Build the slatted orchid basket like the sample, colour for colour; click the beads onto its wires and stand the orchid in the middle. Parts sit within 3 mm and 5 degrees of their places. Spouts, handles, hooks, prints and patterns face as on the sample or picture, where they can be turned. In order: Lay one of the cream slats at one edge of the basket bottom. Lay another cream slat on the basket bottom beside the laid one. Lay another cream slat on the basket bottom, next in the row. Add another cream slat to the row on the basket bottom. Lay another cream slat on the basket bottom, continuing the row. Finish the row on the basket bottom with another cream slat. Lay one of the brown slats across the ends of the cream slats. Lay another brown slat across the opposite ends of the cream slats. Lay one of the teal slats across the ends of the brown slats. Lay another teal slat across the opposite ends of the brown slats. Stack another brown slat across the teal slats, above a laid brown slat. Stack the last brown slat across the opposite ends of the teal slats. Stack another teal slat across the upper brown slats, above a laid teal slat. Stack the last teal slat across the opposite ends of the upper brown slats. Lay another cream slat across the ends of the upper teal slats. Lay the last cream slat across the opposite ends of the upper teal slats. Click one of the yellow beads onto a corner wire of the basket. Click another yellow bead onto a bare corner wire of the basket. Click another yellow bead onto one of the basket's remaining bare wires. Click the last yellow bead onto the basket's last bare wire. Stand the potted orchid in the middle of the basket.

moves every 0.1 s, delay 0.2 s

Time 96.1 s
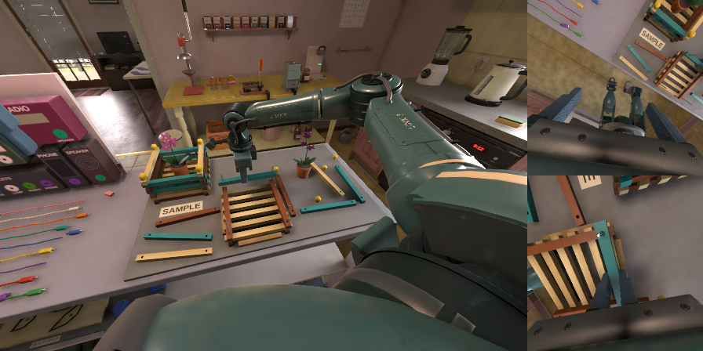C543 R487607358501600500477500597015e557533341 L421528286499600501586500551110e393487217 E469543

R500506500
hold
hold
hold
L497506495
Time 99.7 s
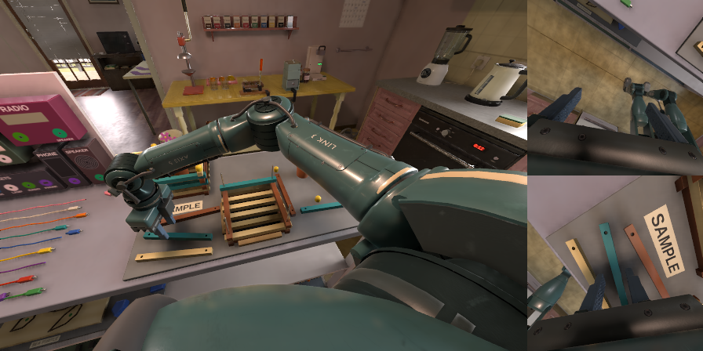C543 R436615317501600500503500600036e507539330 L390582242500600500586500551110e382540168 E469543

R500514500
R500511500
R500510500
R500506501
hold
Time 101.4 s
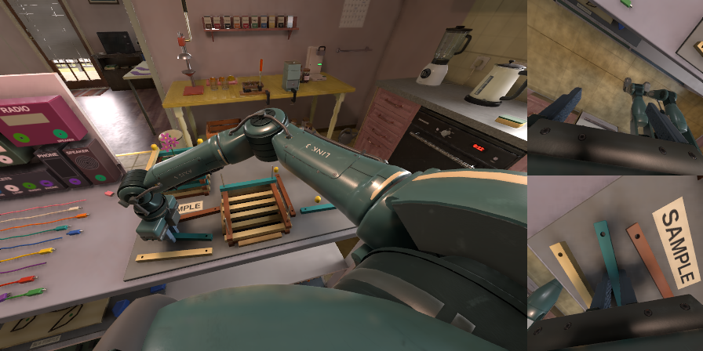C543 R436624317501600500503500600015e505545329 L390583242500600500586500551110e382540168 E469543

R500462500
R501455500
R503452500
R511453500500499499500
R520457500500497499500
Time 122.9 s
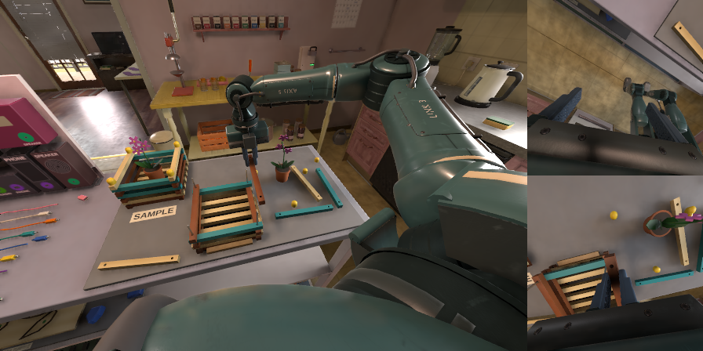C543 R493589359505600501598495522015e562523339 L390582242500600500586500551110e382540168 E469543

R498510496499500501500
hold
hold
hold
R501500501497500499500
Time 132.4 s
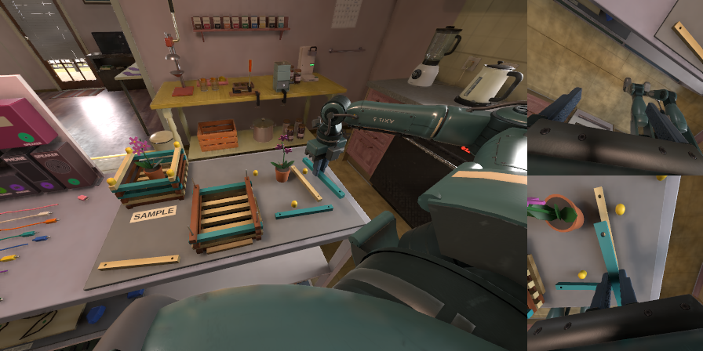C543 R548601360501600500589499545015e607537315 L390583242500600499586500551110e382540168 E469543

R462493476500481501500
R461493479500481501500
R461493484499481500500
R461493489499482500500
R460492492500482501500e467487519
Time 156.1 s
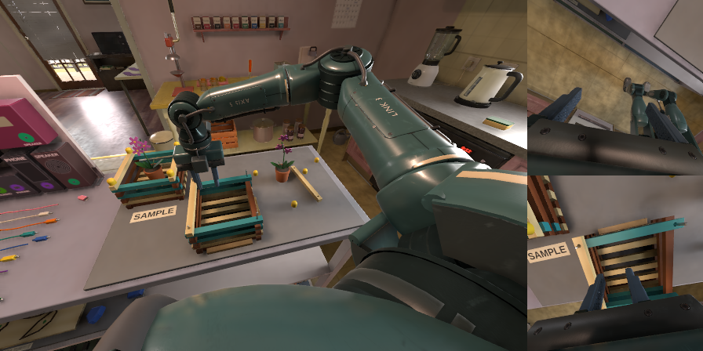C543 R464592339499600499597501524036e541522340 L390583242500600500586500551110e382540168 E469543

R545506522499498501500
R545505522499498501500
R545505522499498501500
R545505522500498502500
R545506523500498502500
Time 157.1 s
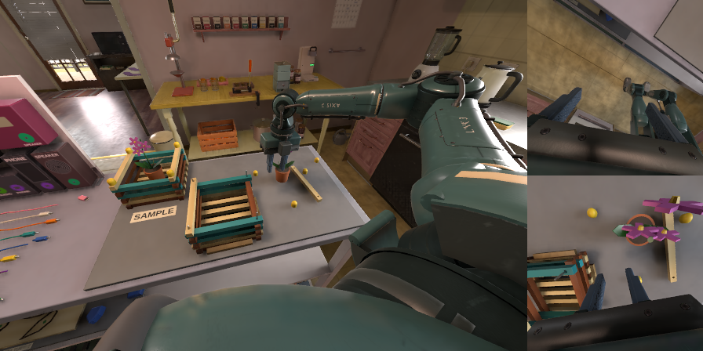C543 R516599364492600496594509534036e586531332 L390583242500600500586500551110e382540168 E469543

R543508522499498501500
R537516518500498501500
R528525513
R515525508500499500500
R505519503
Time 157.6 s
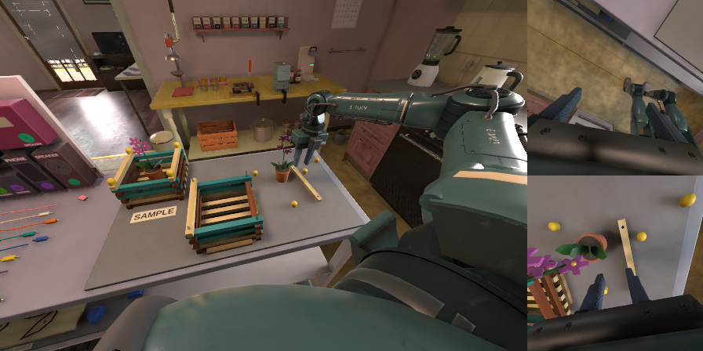C543 R539604375489599494592512537036e596535325 L390583242500600500586500551110e382540168 E469543

R500510500
R500503500
hold
hold
R500506500
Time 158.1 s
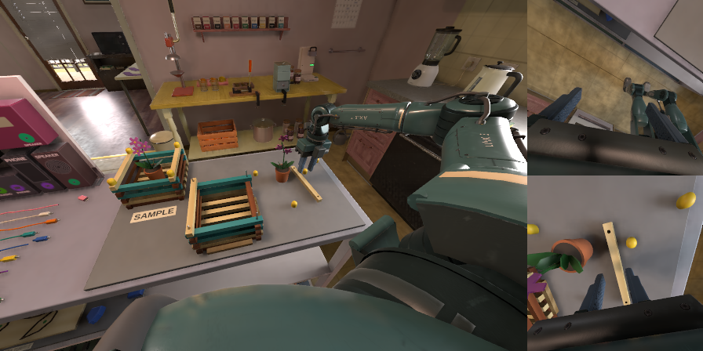C543 R543612377489599494592512538036e596537325 L390583242500600500586500551110e382540168 E469543

R500512500
R500517500
R499518500
R500517500
R500514500
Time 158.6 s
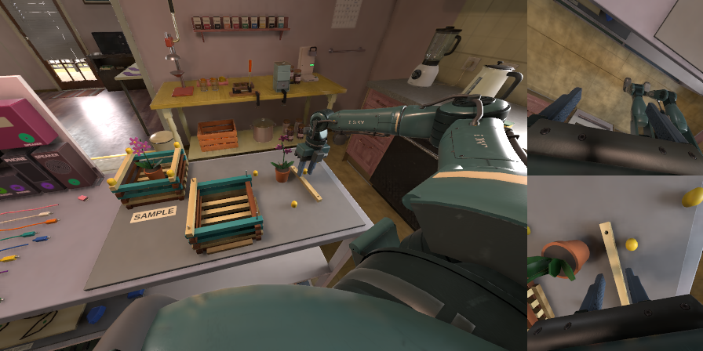C543 R543618377489599494592512538036e595538326 L390583242500600500586500551110e382540168 E469543

R500511500
R500510500
R500506500
hold
hold
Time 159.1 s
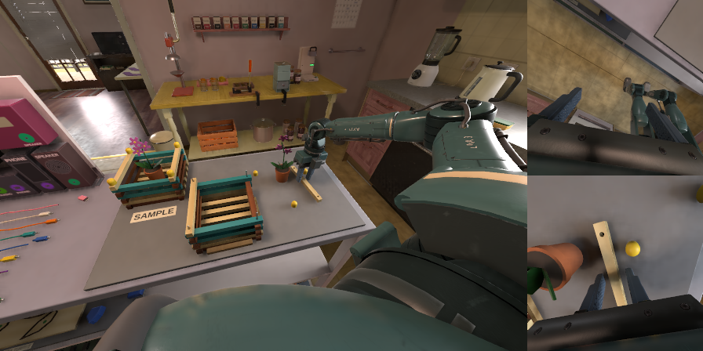C543 R543625377489599494592512538036e594540327 L390583242500600500586500551110e382540168 E469543

R500500500500500500464
hold
hold
hold
hold
hold
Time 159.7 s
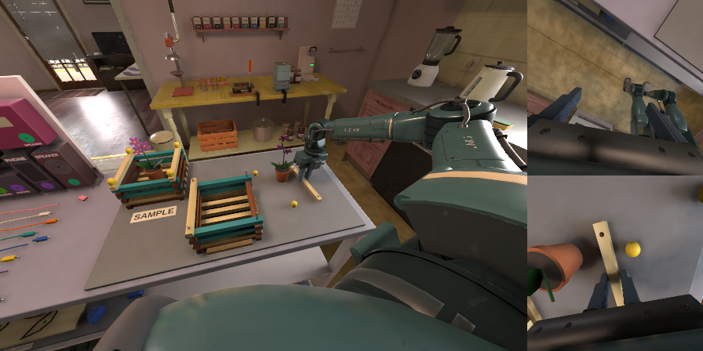C543 R543625377489599494592512538016e594540327 L390583242500600500586500551110e382540168 E469543

hold
hold
R500492500
R500483500
R500470500
R500459500e507487493
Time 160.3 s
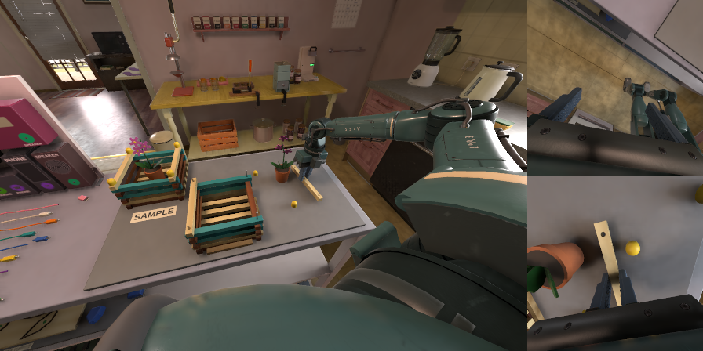C543 R543622376489599494592512538015e594540327 L390583242500600500586500551110e382540168 E469543

R500452500
R500449500
R500448500
R499449499
R494450496500501500500
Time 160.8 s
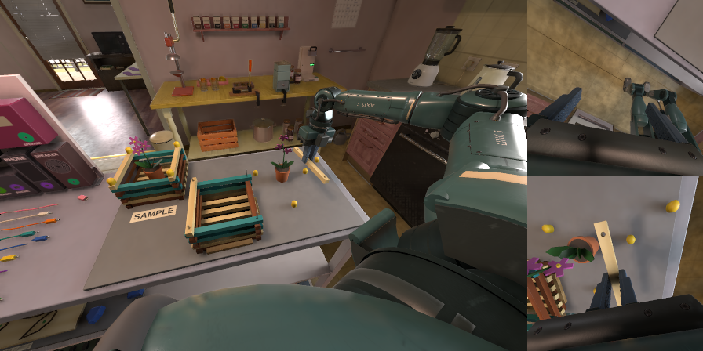C543 R543598377489599495592512538015e598534324 L390583242500600500586500551110e382540168 E469543

R487454491500502499500
R477462484500502498500
R468473478501502498500e489485506
R462486474501503497500
R459497472500504497500
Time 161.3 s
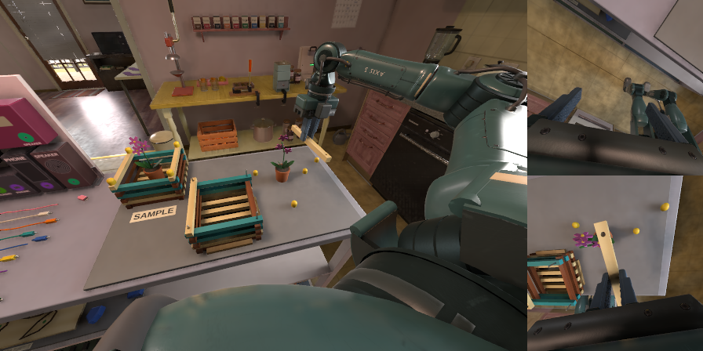C543 R535574372491599496593510535015e597529324 L390583242500600500586500551110e382540168 E469543

R458503471500504497500
R459505471501504498500
R459506471501504498500
R459507471501504497500e470486512
R460511472500504497500
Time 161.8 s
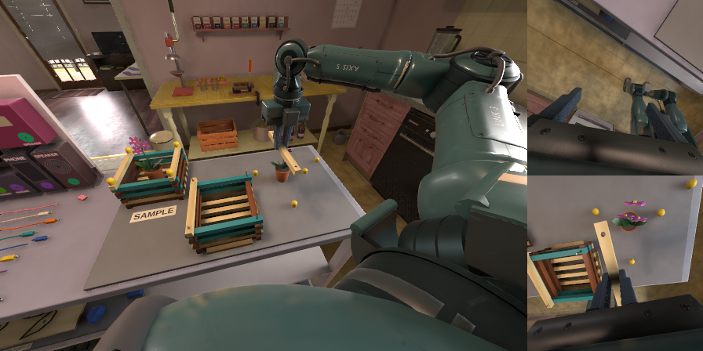C543 R513573356496600498596504529015e587523330 L390583242500600500586501551110e382540168 E469543

R463516474500503498500
R472527480500502499500
R482534487500502499500
R492531494
R497522498
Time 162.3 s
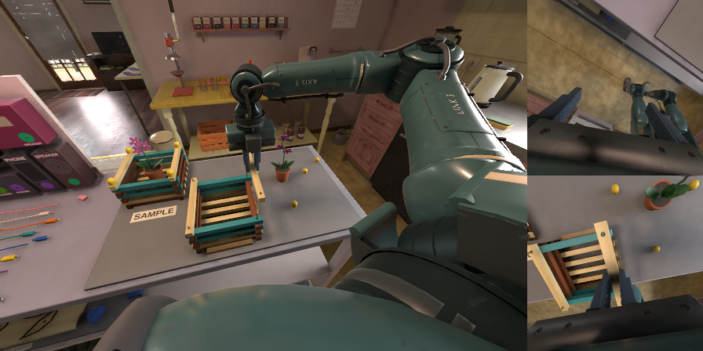C543 R495583344501600499597499523015e569519336 L390583242500600500586500551110e382540168 E469543

R500511500
hold
hold
hold
R500503500
R500507500501500500500
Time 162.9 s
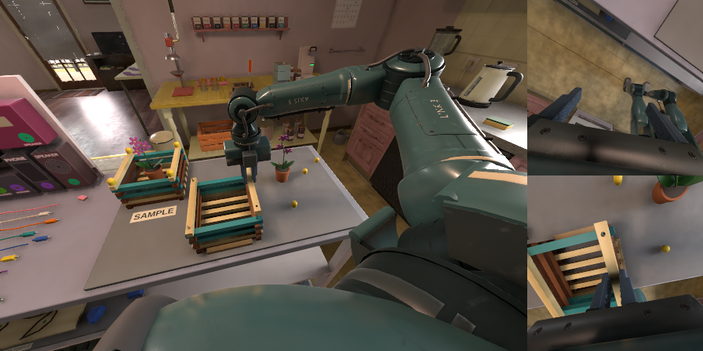C543 R493591343501600499597499522015e566523338 L390583242500600500586500551110e382540168 E469543

R500508500
R500507500
R500504500
hold
hold
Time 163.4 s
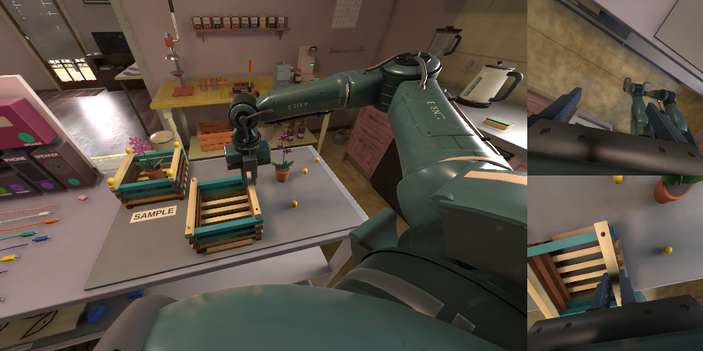C543 R493595343501600500597499522015e566524338 L390583242500600500586500551110e382540168 E469543

R500503500
R500507500
R500510500
R500510500
R500509500
R500507500
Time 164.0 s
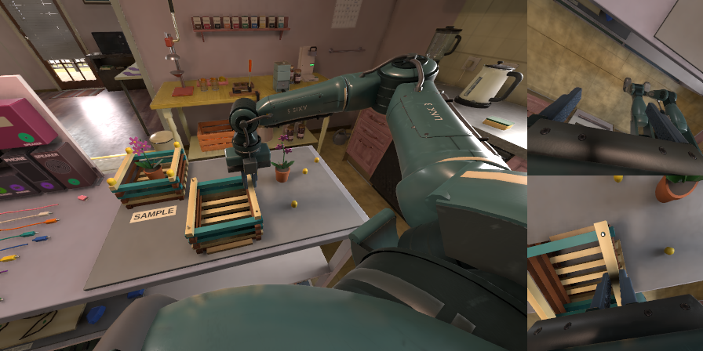C543 R493597343501600500597499522015e566525339 L390583242500600500586500551110e382540168 E469543

R500505500
hold
hold
hold
R500500500500500500510
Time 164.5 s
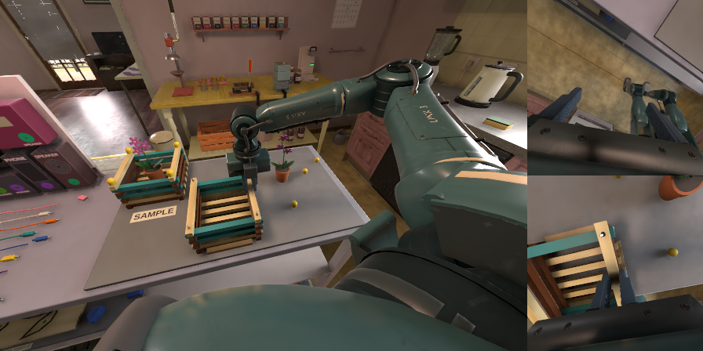C543 R493601343501600500597499522015e565527339 L390583242500600500586500551110e382540168 E469543

hold
hold
hold
R500495500
R500487501e501491498
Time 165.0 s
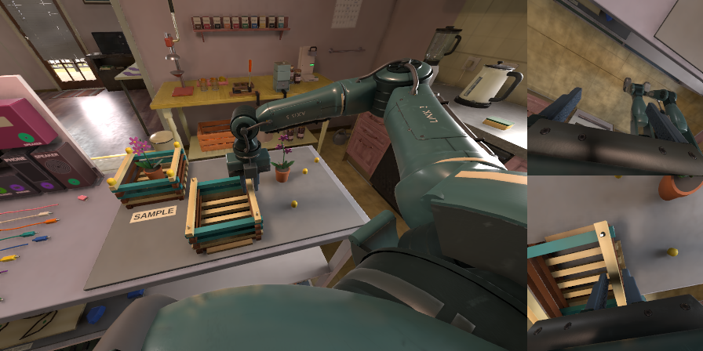C543 R493601343501600500597499522025e565527339 L390583242500600500586500551110e382540168 E469543

R500480510500500500515
R501477524500499500500
R502482538500498500500
R503493547500497500500
R503501553500497500500
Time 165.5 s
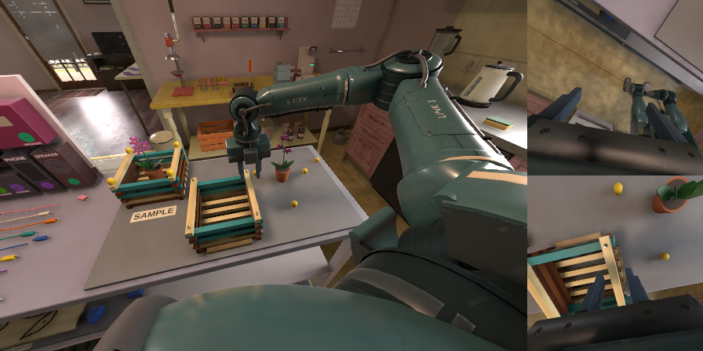C543 R493593348501600500597499523036e566523338 L390583242500600500586500551110e382540168 E469543

R503504554500498500500
R502510552501498500500
R502519549501498500500
R502530539501498500500
R501539526
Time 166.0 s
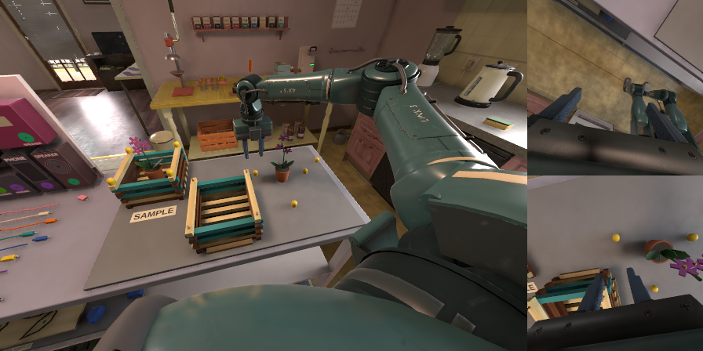C543 R495594378501600499596499528040e560527340 L390583242500600500586500551110e382540168 E469543

R501539514501499500500
R500530506
R500518501
R500508500
hold
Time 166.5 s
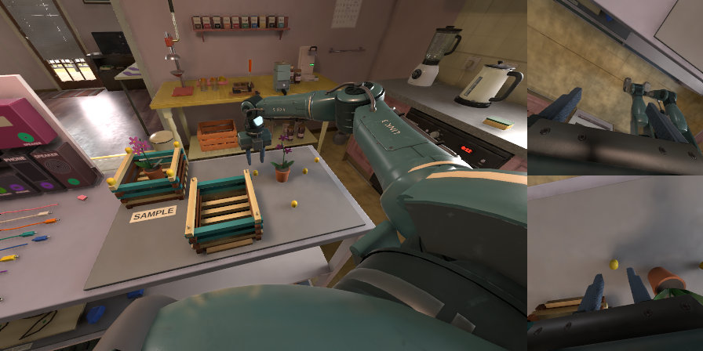C543 R496611388501600500595499530040e552537342 L390583242500600500586500551110e382540168 E469543

R500500500
hold
R500503500e498497500
R499508499
R499513499
R499519499
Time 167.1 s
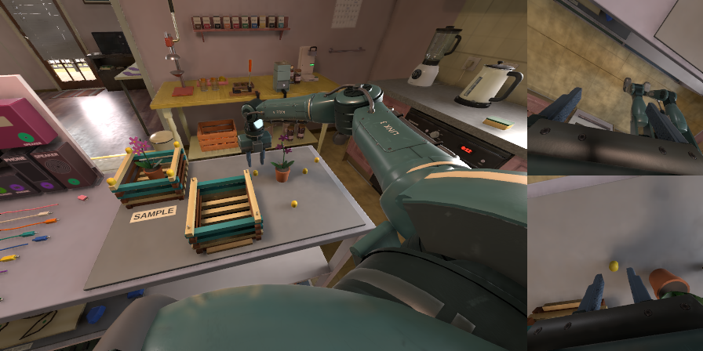C543 R496613388501600500595499530040e551537342 L390583242500600500586500551110e382540168 E469543

R499519500
R499516500
R500512500
R500511500
R500508500
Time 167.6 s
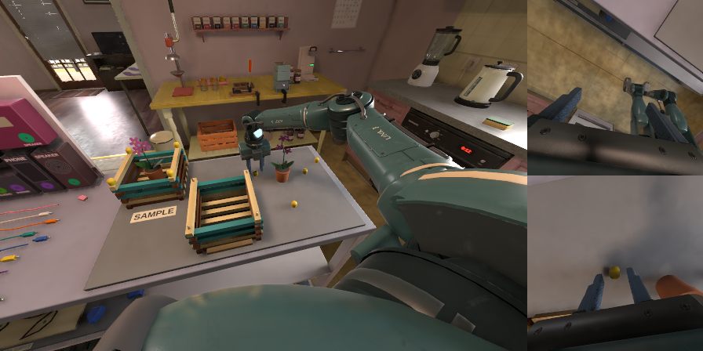C543 R496622387501600500595499530040e549542342 L390583242500600500586500551110e382540168 E469543

hold
R500501500
R500500500500500500460
hold
hold
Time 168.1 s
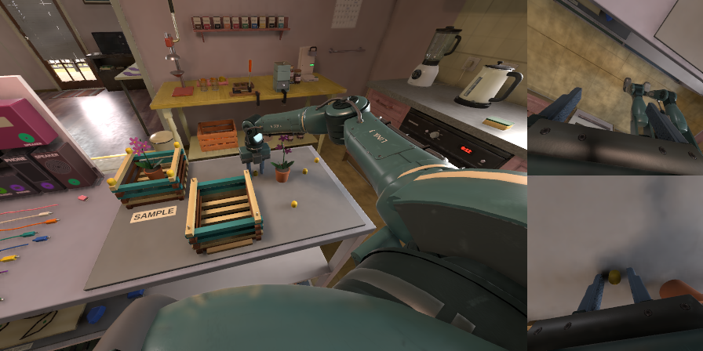C543 R496625387501600500595499530040e549543342 L390583242500600500586500551110e382540168 E469543

hold
hold
hold
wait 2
R499492499
R498483498
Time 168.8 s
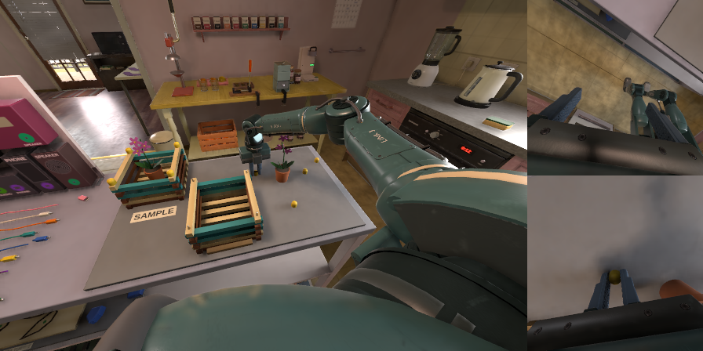C543 R496625387501600500595499530019e549543342 L390583242500600500586500551110e382540168 E469543

R492473493
R484467487500501500500
R473470479
R466475472499502500500
R463478470
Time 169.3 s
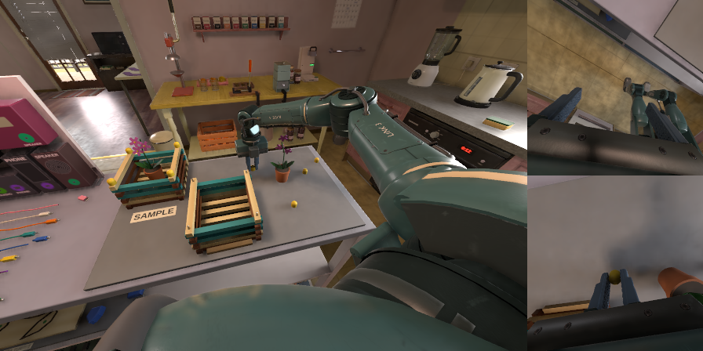C543 R492615384501600500596499529019e549538342 L390583242500600500586500551110e382540168 E469543

R462479470500502500500
R462480470
R463479470500501500500
R463479470500502500500e473485493
R463479471
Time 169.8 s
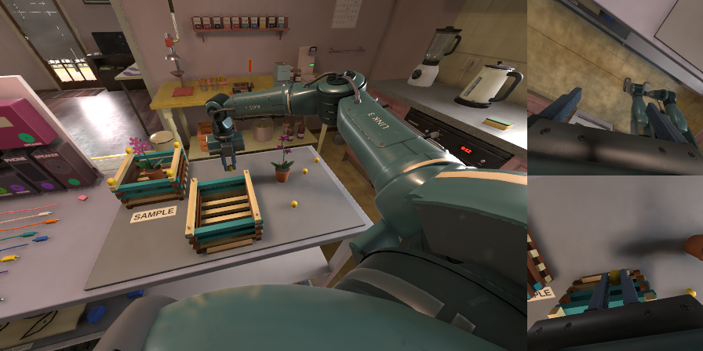C543 R472602369501600500597499526019e539531341 L390583242500600500586500551110e382540168 E469543

R465480472499502500500
R468482474
R476487481
R483491487500501501500
R492496494
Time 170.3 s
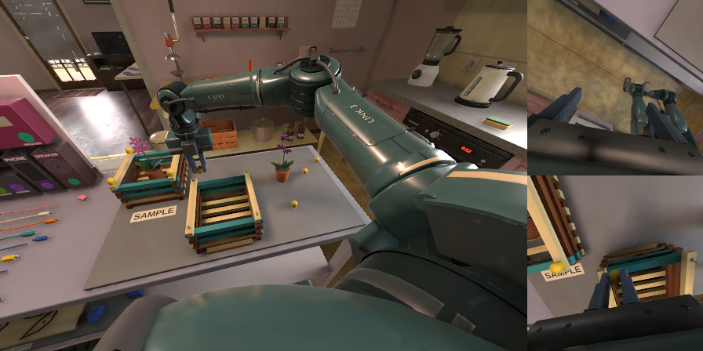C543 R454592355501600500597499523019e524525337 L390583242500600500586500551110e382540168 E469543

hold
R500500500
hold
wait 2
R500506501
R501511501501500499500
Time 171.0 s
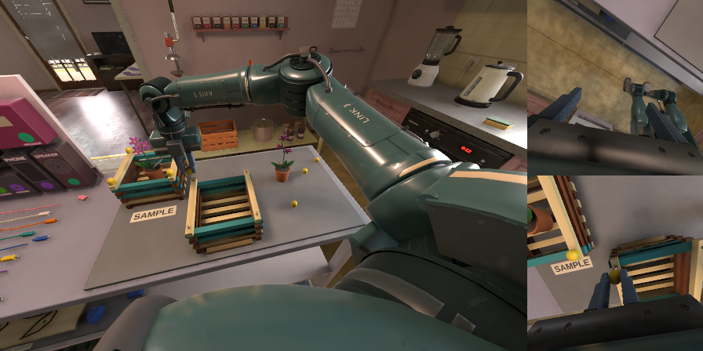C543 R448588350500600500598500522019e521524335 L390583242500600500586500551110e382540168 E469543

R501512500
R500510500
R500509500
R500507500
R500504500
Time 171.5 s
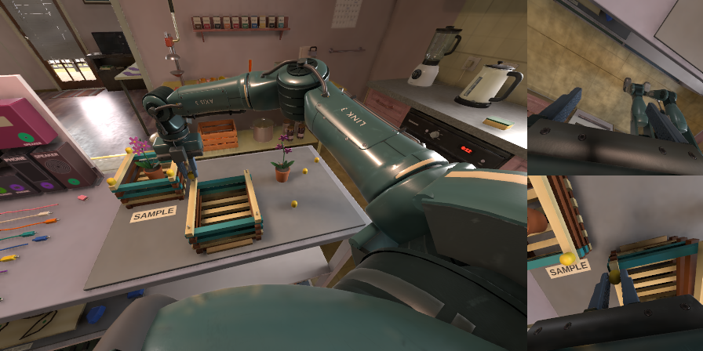C543 R448593350501600501598499522019e520526335 L390583242500600500586500551110e382540168 E469543

hold
hold
hold
R500504500
R500508500
R500509500
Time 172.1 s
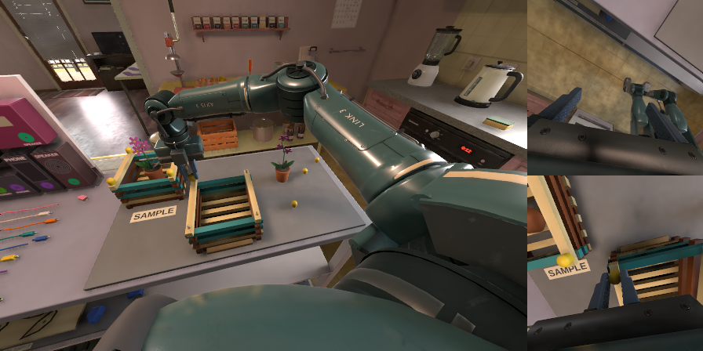C543 R448595350501600501598499522019e520527336 L390583242500600500586500551110e382540168 E469543

R500509501
hold
hold
R501505501
R501502501
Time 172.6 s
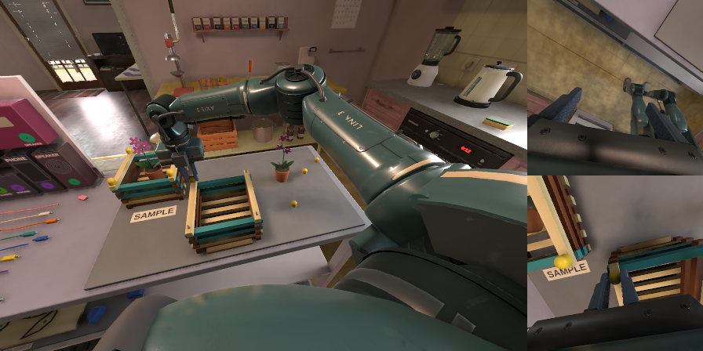C543 R447597351501600501598499522019e519528336 L390583242500600500586500551110e382540169 E469543

hold
hold
R500500501500500500509
R500499501
R500497501
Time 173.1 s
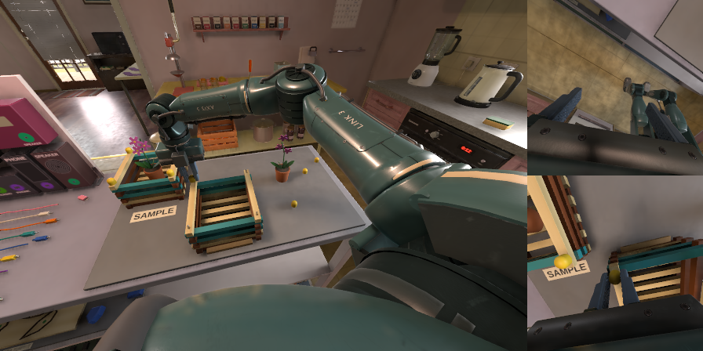C543 R448597350501600501598499522019e520528336 L390583242500600500586500551110e382540168 E469543

R500496501
R500496500500500500509
hold
hold
hold
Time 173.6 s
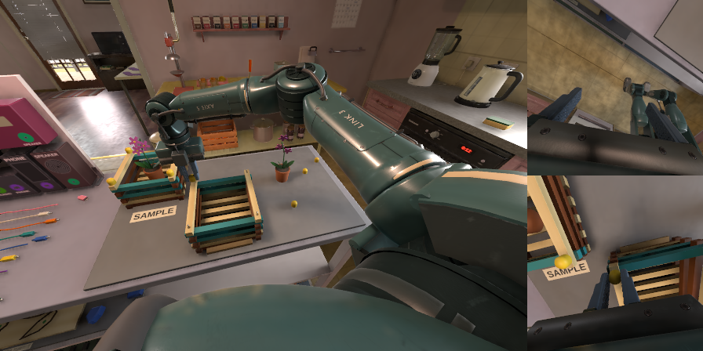C543 R448596350501600500598498522020e520527336 L390583242500600500586500551110e382540168 E469543

R499502500
R499504500
R500503500
hold
hold
R501503499500500500514
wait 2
